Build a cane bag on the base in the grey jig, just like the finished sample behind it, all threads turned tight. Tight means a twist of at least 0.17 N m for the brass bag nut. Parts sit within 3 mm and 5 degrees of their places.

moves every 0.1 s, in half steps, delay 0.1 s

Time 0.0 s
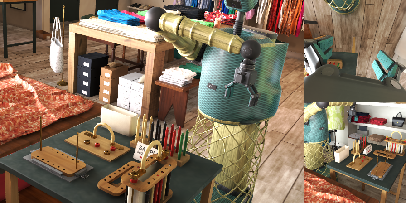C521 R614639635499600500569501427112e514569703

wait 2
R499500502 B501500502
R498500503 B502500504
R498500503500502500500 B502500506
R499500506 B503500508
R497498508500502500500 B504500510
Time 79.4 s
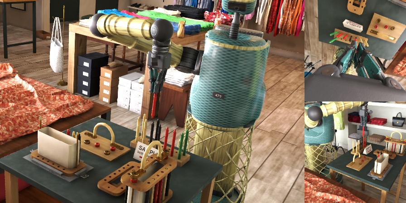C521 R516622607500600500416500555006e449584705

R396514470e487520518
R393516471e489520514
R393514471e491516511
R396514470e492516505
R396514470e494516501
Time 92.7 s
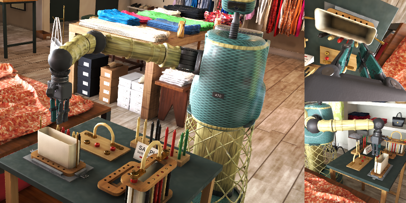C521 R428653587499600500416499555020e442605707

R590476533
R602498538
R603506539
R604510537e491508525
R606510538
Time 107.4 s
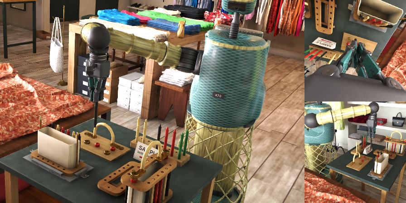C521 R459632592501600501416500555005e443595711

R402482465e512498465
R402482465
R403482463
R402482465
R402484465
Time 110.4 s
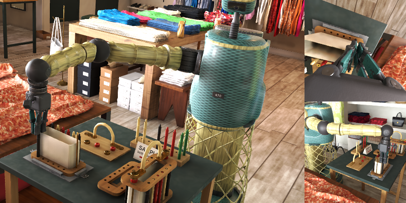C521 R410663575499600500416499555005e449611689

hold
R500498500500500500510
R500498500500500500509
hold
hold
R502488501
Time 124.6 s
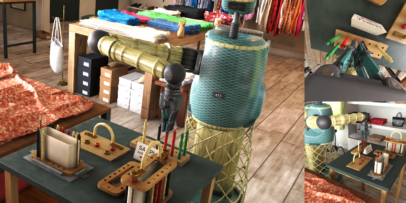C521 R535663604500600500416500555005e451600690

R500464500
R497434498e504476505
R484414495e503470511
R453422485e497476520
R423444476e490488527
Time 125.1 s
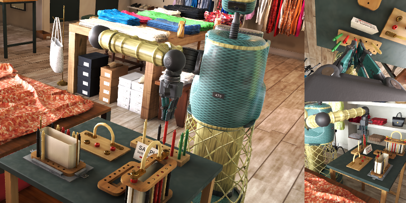C521 R532647603500600500416500555005e451595692

R406466469e486504526
R402478467
R400482468
R400480468
R400480468
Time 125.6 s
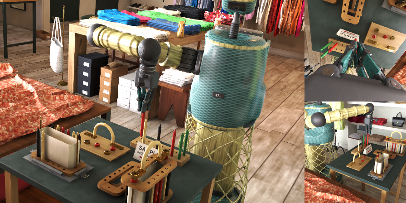C521 R506639595500600501416500555005e448595699

R399482465
R399482465e497506505
R400480468e499506497
R400480468e503502492
R401480466
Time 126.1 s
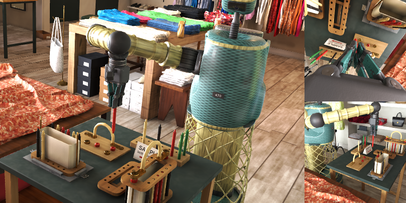C521 R478633586501600501416500555005e447595701

R399482465
R399482465
R401482466
R400480468
R400480468
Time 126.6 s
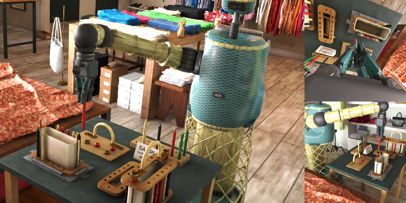C521 R449628576501600501416500555005e450594696

R401482466
R404494466
R413510469
R444530479
R474540489
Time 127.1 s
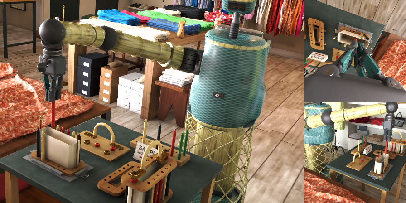C521 R424626568501600501416500555005e458593682

R493528496
R501510498
R503500499
hold
hold
R503512499
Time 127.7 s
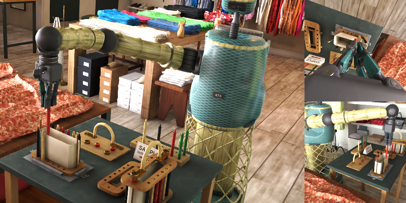C521 R421632567499600500416499555005e458596681

R503530499
R503556499
R502578501e482542514
R500588500
R500584500
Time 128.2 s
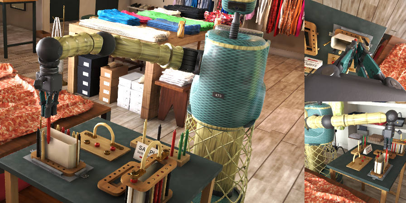C521 R422644567499600501416499555005e455602682

R502564501
R503544502
R502526501
R503520499
R501516498
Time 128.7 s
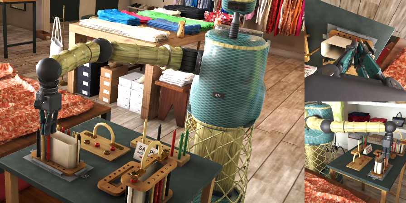C521 R422660567499600500416499555005e453609684

R503514499
R503506499
hold
hold
hold
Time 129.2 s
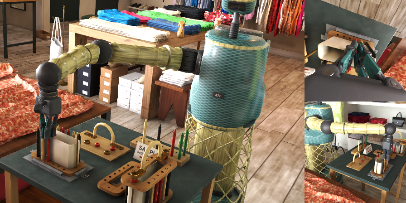C521 R422663567499600500416499555005e452610684

R502498501500500500510
R502498501500500500509
hold
hold
R501490498
R500474500
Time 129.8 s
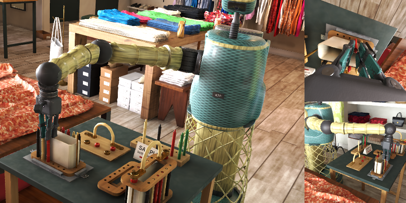C521 R422663567499600500416499555015e452610684

R508450503499500502505
R518424504
R543428510
R574456518
R595486526
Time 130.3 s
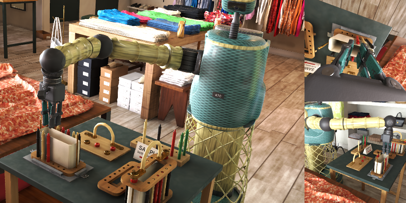C521 R426649568499600500416499555020e452604686

R602500529e479502537
R605506528
R606508526
R605508528
R605508528
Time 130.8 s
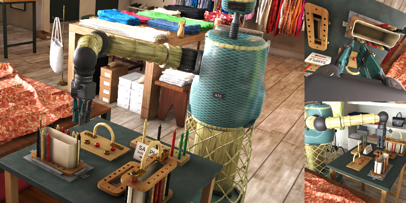C521 R453648575498600499416499555020e447602696

R603508527
R603508527e497504505
R605508528e499506497
R605510528
R605510528
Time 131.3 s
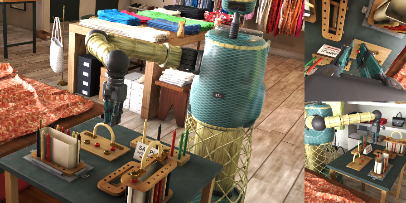C521 R482650583498600499416499555020e446602699

R605508528
R606508526502500497500
R606508526e512496477
R603508527e514498474
R603508527e517496468
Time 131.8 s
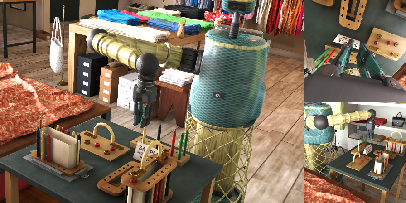C521 R510652591499600500416499555020e449599695

R603508527e520494465
R602508526e520496465
R589508523
R567506518
R542504512
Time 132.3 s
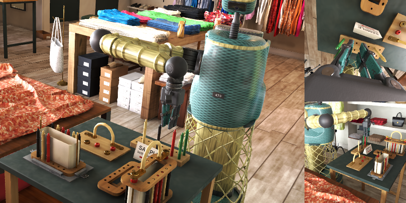C521 R537655598499600500416499555020e454598685

R518502504
R507500500
hold
hold
hold
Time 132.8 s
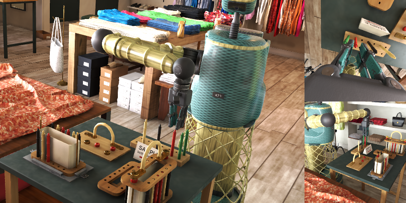C521 R543655599499600500416500555020e456597683

R500508500
R500518500
R500528500
R500532500
R501526503
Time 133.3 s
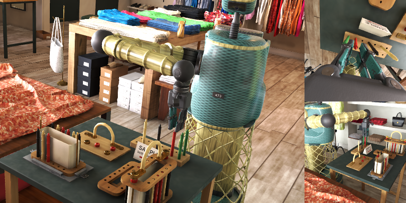C521 R543659599500600500416500555020e456598683

R502516501
R500506500
R500502500
R500500500500500500480
hold
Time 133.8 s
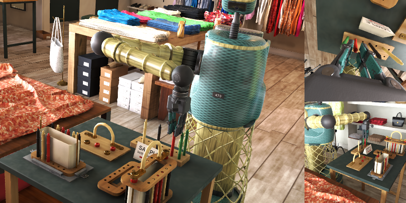C521 R543663600500600500416500555020e455600683

hold
hold
R503496499
R503482499
R500462500e501490503
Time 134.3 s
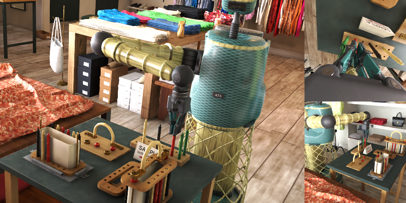C521 R543663599500600500416500555005e455600682

R494434499e503476507
R482416496e501466513
R453422485e492476524
R423444476
R403468470
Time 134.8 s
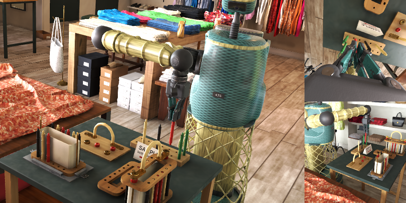C521 R538645598500600500416500555005e455594686

R397478469
R399480470
R399480470e487508520
R397482469e489508517
R397484469e493504512
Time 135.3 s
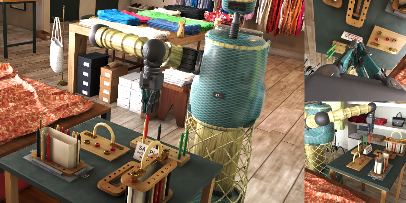C521 R510638589500600500416500555005e451594693

R398480467e496502507
R400480468e498502503
R400482468
R398482467
R398482467
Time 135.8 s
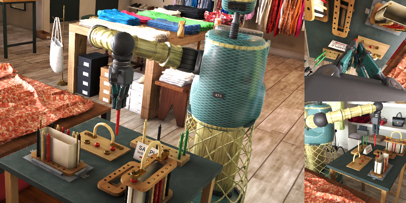C521 R482633580501600501416500555005e450595695

R400480468
R400480468
R398480467
R398482467
R398484467
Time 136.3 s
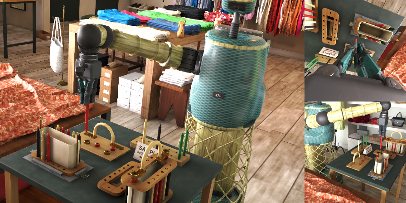C521 R453627571501600501416500555005e453593690

R402494467
R412508471
R442528480
R473540490e500526493
R492532497
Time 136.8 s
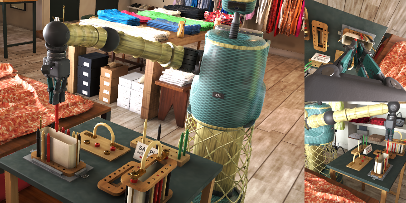C521 R429627564501600501417500555005e460594678

R498512499499500502500
R503500499
hold
hold
hold
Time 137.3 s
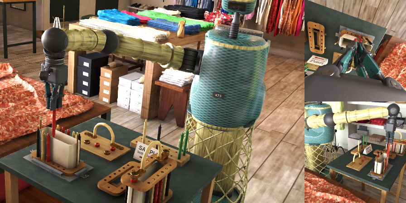C521 R428631563499600500416499555005e459597678

R502514501
R503530502
R502556501
R501578498
R501586498
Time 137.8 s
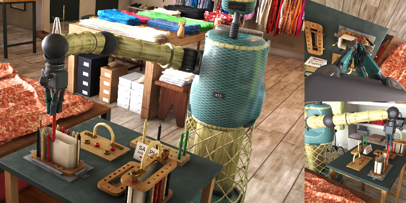C521 R427639564499600500416499555005e457600679

R502582501
R502564501
R502546501
R503528499
R502520501
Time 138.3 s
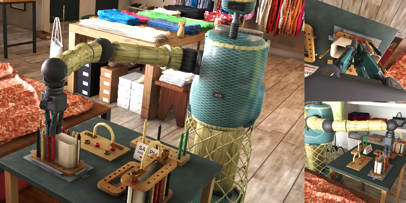C521 R427659564499600500416499555005e454608681

R502516501
R500514500
hold
R503500499
hold
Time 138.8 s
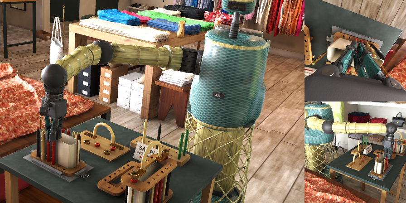C521 R427663564499600500416499555005e454610682

R502498501
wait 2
R502498501500500500510
R502498501500500500509
hold
R501498498
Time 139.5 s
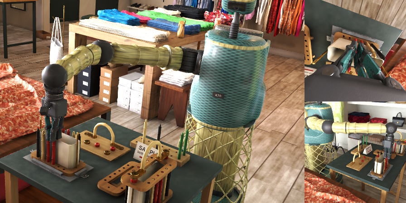C521 R428663564499600500416499555005e454610682

hold
hold
hold
hold
R502490501
R502474501
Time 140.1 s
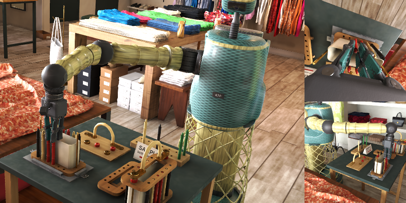C521 R428663564499600500416499555015e454610681

R507450504500500500505
R516424508
R536428522
R564456540e473486551
R582488554
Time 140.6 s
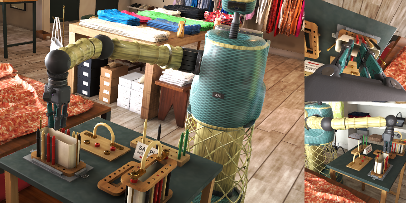C521 R431649566499600500416499555020e453604685

R587504557
R590508559
R593508558
R593508558
R592510557
